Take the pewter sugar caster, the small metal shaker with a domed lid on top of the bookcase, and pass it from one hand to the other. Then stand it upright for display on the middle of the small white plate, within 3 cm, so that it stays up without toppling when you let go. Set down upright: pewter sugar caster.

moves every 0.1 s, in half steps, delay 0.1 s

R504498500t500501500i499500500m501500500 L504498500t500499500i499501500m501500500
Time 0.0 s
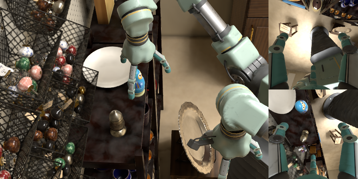C552 R488741452500600500564500423142t500418647i571541647m429541647e521703512 L541739376500600500436500577142t500582647i571459647m429459647e599699339

R504496500498498501500t500509500i492496500m508496500 L496500506502502504500t500491500i492505500m508505500
R506496499495494503500t500512500i490494500m510494500 L485506516502508508500t500488500i490506500m510506500
R506496499492490506500t500511500i491494500m509494500 L468514531505514515500t500489500i490505500m510506500
R508496498488486508500t500508499i491495499m509495499 L452522544507520523500t500492500i491505500m509505500
R508496498486482509500t500506500i491495500m509495500 L438528556507526530500t500494500i490505500m510506500
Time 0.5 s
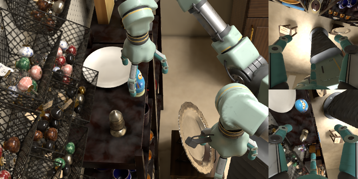C552 R489741452498600497567499426123t500431647i560535647m440535647e521705514 L538741379495600501439496579123t500569647i560465647m440465647e596701339

R508496498482478509500t500505500i491495500m509495500 L429532564509530533500t500495500i490506500m510506500
R510496498483476510500t500506500i491495500m509495500 L422534570511532537500t500495500i491506500m510505500
R510496498481476511500t500507500i496498500m504498500 L420534571512532539500t500493500i490506500m510506500
R510494498481476511500t500508500i496498500m504498500 L419536571512534539500t500492500i490506500m510506500
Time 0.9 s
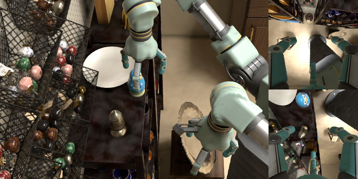C552 R489741452494599487575496434101t500438647i549529647m451529647e521709519 L525746389478597508455483588101t500562647i549472647m452472647e588708339

R510494498481476511500t500501500i499499500m501499500 L420536571512534539500t500492500i490505500m509505500
R510496498481476511500t500508500i482490498m518490498 L420536571512534539500t500492500i496502500m504502500
R510496498481476511500t500501500i499499500m501499500 L420538571512534539500t500491500i496502500m503502500
R509496496480476509500t500502500i499499500m501499500 L419538571512534539500t500491500i498501500
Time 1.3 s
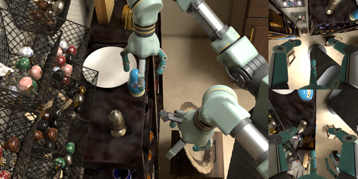C552 R490741451491597476584494445083t500445647i541524646m459524646e520715524 L511752400461590519477470593080t500552647i540477647m460477647e580718340

R509496496480476509500t500500499i507504501m493504501 L418540570511532537500t500497500i492505499m508505499
R507496497480478509500t500501500i504502500m496502500 L420540569511532537500t500484497i476514493m524514493
R508498498481478511500 L420542569512532539500t500494499i494504499m507504499
R508498498483478510500 L423542567511532537500t500499500i507496501m493496501e450598521
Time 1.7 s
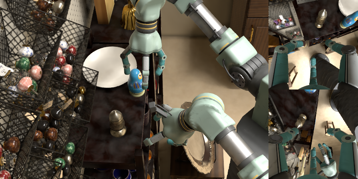C552 R491740450490593464590493458090t500446646i546526647m454526647e519722528 L496758412449579532501463593050t500540646i526485644m474485644e571730342

R507498497483478510500 L428544563510532535500t500506501m486492503
R507498497485480509500 L439540553508528532500
R505500497488484508500 L452534543508522527500
R505500497491488504500 L466524531505516520500
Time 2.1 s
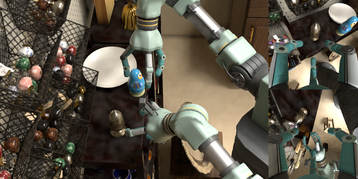C552 R491741450490589455595495468091t500446647i546527647m454527647e518727530 L485765421442569544522460589069t500543646i536479647m464479647e566741345

R505498497495492503500 L481516520504510514500
L492508511
R504498500498498501500 L497504504
R504498500
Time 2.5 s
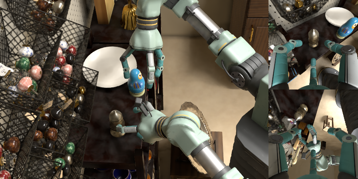C552 R491741449490587451596496473091t500446647i546527647m454527647e517730531 L480768426440562550532461586071t500543646i538478647m462478647e563748346

hold
hold
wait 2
L506496499
R508494498 L509494500
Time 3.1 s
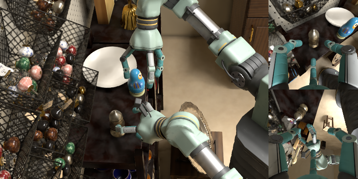C552 R491741449491587451596496474091t500446647i546527647m454527647e517730532 L480769426440562551532461586071t500543646i538478647m462478647e563749347

hold
hold
L506496499
R504496500
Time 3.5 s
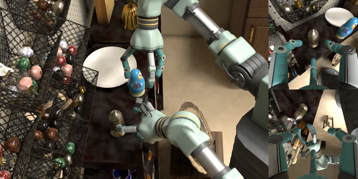C552 R492740449491587451596496474091t500446647i546527647m454527647e517730532 L480768426440562551532461586071t500543646i538478647m462478647e563749346

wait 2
L494506507
L483516517
L470532530
L461542538
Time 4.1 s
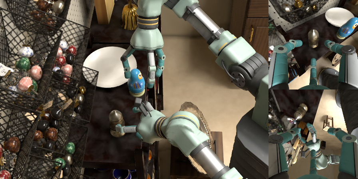C552 R492740449490587451596496474091t500446647i546527647m454527647e517730532 L479769426440562551532461586071t500543646i538478647m462478647e563749348

L457546540
L461542538
L468534531
L478526524t500497500i498501500m502501500
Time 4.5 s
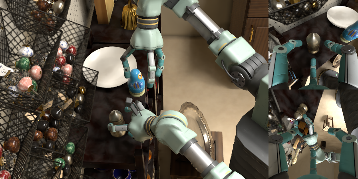C552 R492740449491587451596496474091t500446647i546527647m454527647e517730532 L471777433440562551532460586071t500543646i538478647m462478647e558754358

L485516516i495503499m505502499
L494510510i498501500m502501500
L497504504t500497500i496502500m504502500
L501500502t500499500i501499500m499500500
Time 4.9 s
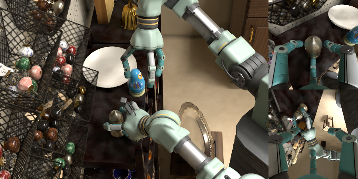C552 R492740449490587451596496474091t500446647i546527647m454527647e517730531 L468780436440562551532461586065t500541646i535480646m465480646e557756361

Lt500501500m499500500
Lt500496500i497502500m503502500
Lt500488500i490506500m510506500
hold
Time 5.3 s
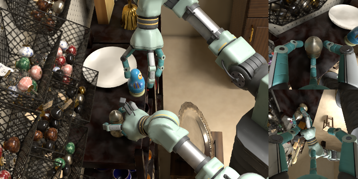C552 R492740449491587451596496474091t500446647i546527647m454527647e517730532 L468781436440562551532461586056t500536647i532482646m468482646e557756361

Lt500488500i490506500m510506500
Lt500500499i499500499m501501499
Lt500498498i496502498m505503497
Lt500497498i494504497m507504497
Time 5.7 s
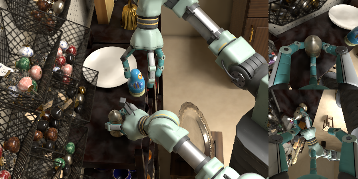C552 R492740449491587451596496474091t500446647i546527647m454527647e517730532 L468781436440562551532461586047t500530647i527484647m472484647e557756361

Lt500493498i493505497m509505497
Li493504498
hold
hold
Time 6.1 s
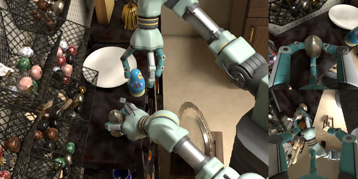C552 R492740449491587451596496474091t500446647i546527647m454527647e517730532 L468781436440562551532461586044t500529646i526485646m473484646e557756361

L506486499t500495499i494505498
L506474499501502502500
L508454498501508502500
L513438499500514500500
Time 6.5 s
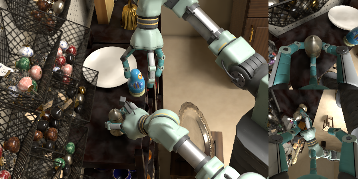C552 R492740449491587451596496474091t500446647i546527647m454527647e517730532 L468779436440561551533461586044t500529646i526485646m473484646e557755361

L526424494500524500500
L543418493500532500500
L566428489500538500500
L581444489501538502500
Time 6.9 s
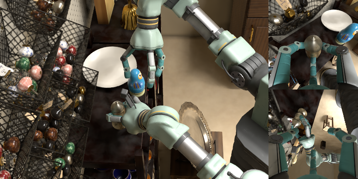C552 R492740449491587451596496474091t500446647i546527647m454527647e517730532 L472768436447562558543461581044t500529646i526485646m473485646e558750361

L583466488501534502500
L571482491500526500500
L552492493500518500500
L533496495500512500500
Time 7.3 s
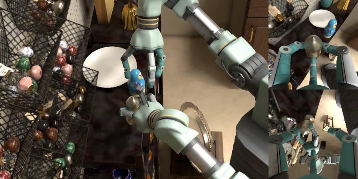C552 R492740449491587451596496474091t500446647i546527647m454527647e517730532 L485762434458561567558461572044t500529646i526485646m473485646e561749352

hold
hold
hold
hold
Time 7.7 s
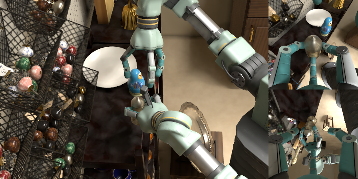C552 R492740449491587451596496474091t500446647i546527647m454527647e517730532 L486763434460561568560461570044t500529646i526485646m473485646e561749351

R503510492
R497526484
R490546474498500501500
R486560467
R484570461496502502500
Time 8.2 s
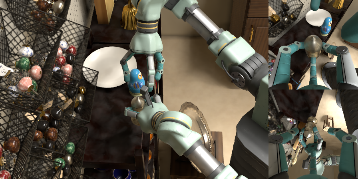C552 R491745447490586451596496474091t500446647i546527647m454527647e516732531 L487763434460561568560461570044t500529646i526485646m473485646e561749351

R484574461e476534491
R485570463e478530491
R488560466e480522490
R492548473t500504500i495497500m505497500
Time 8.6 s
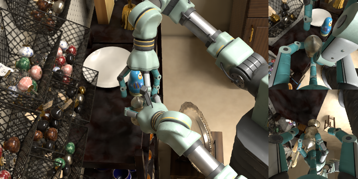C552 R487757441490586450596496473091t500446647i546527647m454527647e512737530 L486763434460561568560461570044t500529646i526485646m473485646e561749351

R494538478t500503500i497499500m503499500
R498526486t500505500i496498500m504498500
R500516491i497498500m503498500
R502506495t500506499i492495499m508495499 Lt500494498i493503498m507505498
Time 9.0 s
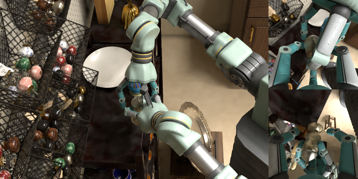C552 R486763437490586450596496473085t500450647i543525647m457525647e511738529 L486763434460561568560461570044t500529646i526485646m473485646e561749351

Rt500501500i498499500m502499500
Ri501500500m499501500
Rt500504500i497498500m503498500
Rt500512500i490494500m510494500
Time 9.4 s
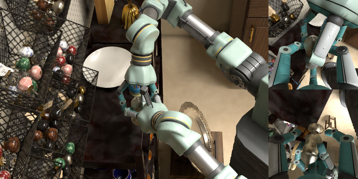C552 R485764437490586450596496473077t500453647i540523647m460523647e511738529 L486763434460561568560461570044t500529646i525484646m473485646e561749351

Rt500512500
Rt500512500i490494500m510494500
Rt500512500i489494500m511494500
Rt500512500i489494500m510494500 Li494505498
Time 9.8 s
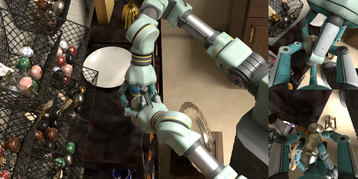C552 R485764437490586450596496473051t500467647i529516647m471517647e511738529 L486763434460561568560461570044t500529646i525484646m473485646e561749351

Rt500502499i497499499m503498499
Rt500504498i494497497m505497497
Rt500506496i492495495m508495495
hold
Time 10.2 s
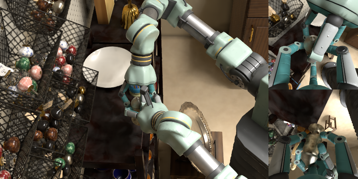C552 R485764437489586450596496473043t500470647i525514646m475515646e511738529 L486762434460561568560461570044t500529646i525485646m473485646e561749351

Rt500506498i493496497 L504498500
Rm507496498
Li494505498m508503498
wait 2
Lt500497499i497502499m504501499
Lt500501500i499500500m499500500
Lt500502500i501499500m498499500
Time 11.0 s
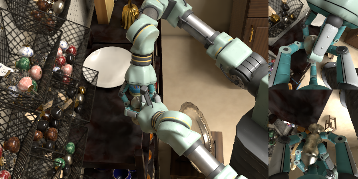C552 R485764437489586450596496473042t500470646i525514646m475514646e511738529 L486763434460561568560461570044t500529646i526485646m473485646e561749351

Lt500503500i502499500m497499500
Lt500503500i503498500m497498500
Lt500508500i507496500m494496500
hold
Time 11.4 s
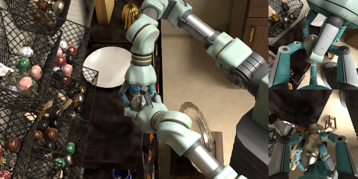C552 R485764437490586450596496473042t500471646i525514646m475514646e511738529 L486763434460561568560461570051t500533646i528483646m470484646e561749351

Lt500506500m496497500
hold
Li501499500
L507494497t500501500i502499500m499499500
L512488488
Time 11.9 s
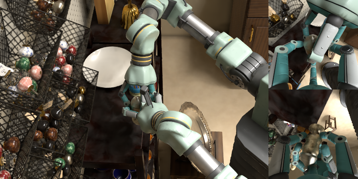C552 R485764437490586450596496473042t500471646i525514646m475514646e511738529 L486763434460561568560461570064t500540646i534480646m465481646e561749351

L518476476
L527464463
R502490504 L535450448
R498480514 L542438434
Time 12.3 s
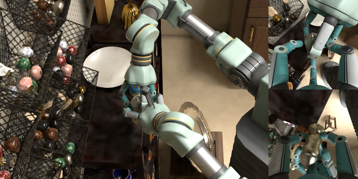C552 R485764437490586450596496473042t500471646i525514646m475514646e511738529 L489759430460561568560461570065t500541646i535479646m465480646e564747346

R492462530501498502500 L546432428
R484448552 L545434430
R475434574498498501500i494495498m507496497 L540442439e526476466
R466430593498498501500 L532452452
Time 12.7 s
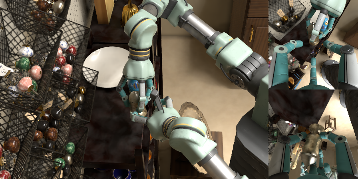C552 R483759442489586450596496474042t500471646i525514646m475514646e512739531 L495749419460561568560461570065t500541646i535479646m465480646e570741338

R459432610498496501500 L524466467
R454438619499496503500
R453450626498496501500 L509490491
R450464629
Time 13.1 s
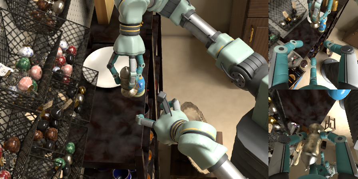C552 R477750456490585448597497475042t500470646i525513646m476514645e514742534 L498744414460561568560461570065t500541646i535479646m465480646e572740335

R449478632499498503500
R449494632499496503500e502522508
R451514631e502530508
R454536628
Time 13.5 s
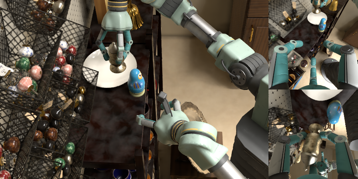C552 R467746480490584447597497477042t500470646i526513646m476514645e516746536 L498744413460561568560461570065t500541646i535479646m465480646e572740335

R462544606501498502500i492497497m505496498
R476540571
R490530540
R499520521
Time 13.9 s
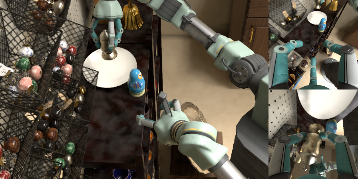C552 R460751495490583446598497478041t500470646i525514646m475514645e516751537 L498744414460561568560461570065t500541646i535479646m465480646e572740335

R501516513
R502516510i494496498m506496498e502510504 Le495500504
R501518513
R502518514500498500500
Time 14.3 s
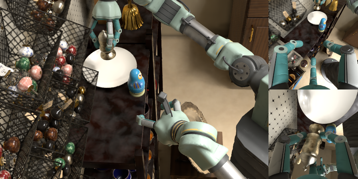C552 R459755497490584447598498479042t500470646i525514646m475514645e515754537 L498744413460561568560461570065t500541646i535479646m465480646e572740335

R502520514
R501520513
R501518511
R501516511
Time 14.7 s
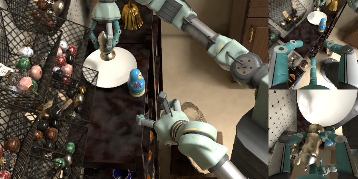C552 R458758500491584446598497479042t500470646i525514646m475514645e518754539 L498744414460561568560461570065t500541646i535479646m465480646e572740335

R501516511
R500538513499500503500
R499568516e543498531
R501584515e544498532
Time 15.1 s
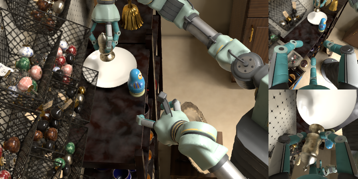C552 R457762501491584446598498480042t500470646i525514646m475514645e520754541 L498744413460561568560461570065t500541646i535479646m465480646e572740335

R501586513498500501500
R503566507
R504546503
hold
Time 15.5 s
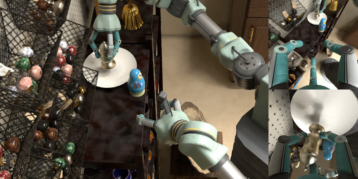C552 R457776504490583446598498480042t500470646i525514646m475514645e528754546 L498744414460561568560461570065t500541646i535479646m465480646e572740335

R504508498
hold
R504498500
hold
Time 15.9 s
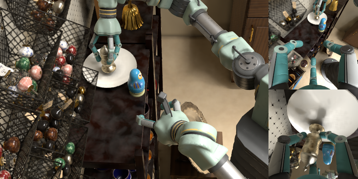C552 R457778503490583446598498480042t500470646i525514646m475514645e528754547 L498744413460561568560461570065t500541646i535479646m465480646e572740335

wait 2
R504500500500498500500
R505504502503498501500
R506508504503496501500
R506510504504496503500
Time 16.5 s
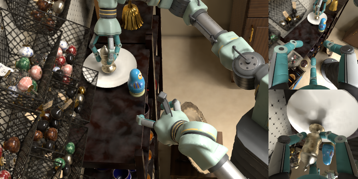C552 R457779504491584446598498481042t500470646i525514646m475514645e528754547 L498744413460561568560461570065t500541646i535479646m465480646e572740335

R506510504504496503500
R508510503504496503500
R505508502
R504506500
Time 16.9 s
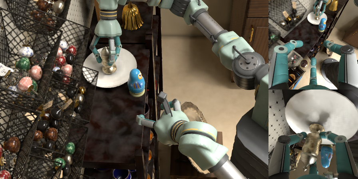C552 R457781505491585447599500483042t500470646i525514646m475514645e529754547 L498744414460561568560461570065t500541646i535479646m465480646e572740335

R504506500
R504506500
R504506500
R504496500
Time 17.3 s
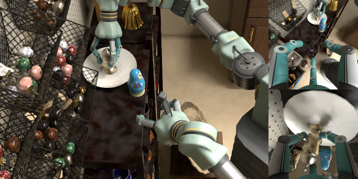C552 R457783505491585448599501483041t500471646i524513646m475514645e530754548 L498744413460561568560461570065t500541646i535479646m465480646e572740335

hold
hold
hold
hold
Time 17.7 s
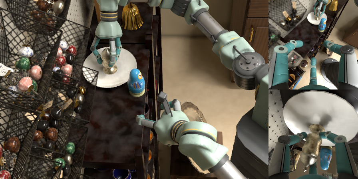C552 R457783505491585448599500483041t500471646i524513646m475513645e530754548 L498744414460561568560461570065t500541646i535479646m465480646e572740335

hold
R504496498i495497499m505497499
Rt500502499i498499499m502498499
Rt500499500i500500499m499500500
Rt500498500i501501500m498501500
Rt500497500i502501500m498501500
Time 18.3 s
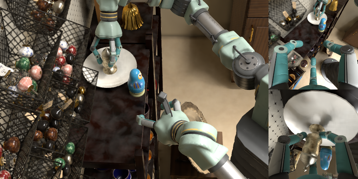C552 R457783505491585448599500483043t500470646i525514646m474514646e529754548 L498744413460561568560461570065t500541646i535479646m465480646e572740335

Rt500496500i503502500m497502500
Rt500491500i509506500m492505500
Rt500486501i513508501m487508501
Ri512507501
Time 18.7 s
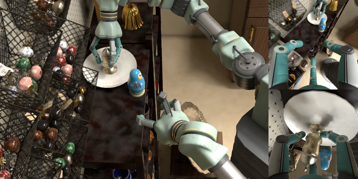C552 R457783505491585448599500483056t500463646i531517646m469517646e529754547 L498744413460561568560461570065t500541646i535479646m465480646e572740335

hold
Rt500497500i503503500m497503500
hold
Ri501501500m499501500
